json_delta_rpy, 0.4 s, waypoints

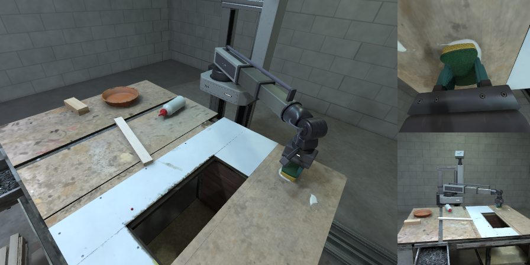R 424 598 20, 0 0 -100, 0 -100 0, 39. Camera 1059 650 552, -62 -50 -60, -66 75 6

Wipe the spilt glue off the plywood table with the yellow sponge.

{"arm": {"position": {"x": 0.1, "y": -18.0, "z": 0.0}, "rotation": {"roll": -0.3, "pitch": 0.0, "yaw": 0.0}, "grip": 0.41}}
